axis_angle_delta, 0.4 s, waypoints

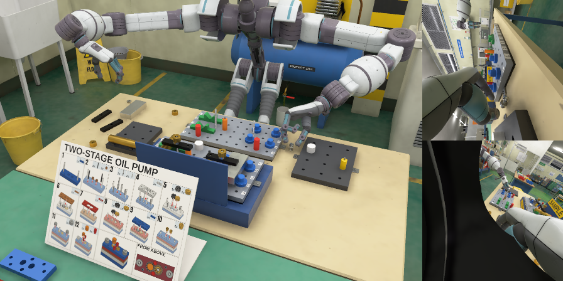R 670 -461 155, -15 0 -99, 4 100 0, 74, tips 22 11 154, 34 105 155, 9 105 155. L 729 353 45, 81 -1 -58, -13 97 -19, 12, tips 21 -35 153, 23 -81 155, 8 -54 93. Base. Camera 2013 506 877, -78 -29 -55, -35 94 -1

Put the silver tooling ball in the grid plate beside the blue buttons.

right position: 0.0 0.0 0.0; gripper: 7.4; thumb: 0.0 0.0 0.0; index: 0.0 0.0 0.0; middle: 0.0 0.0 0.0
left position: -0.1 0.0 -2.5; rotation: 0.01 0.01 -1.00 0.5; gripper: 1.2; thumb: 0.0 0.0 0.0; index: 0.0 -0.1 0.0; middle: 0.0 0.0 0.0
base: 0.0 0.0 0.0
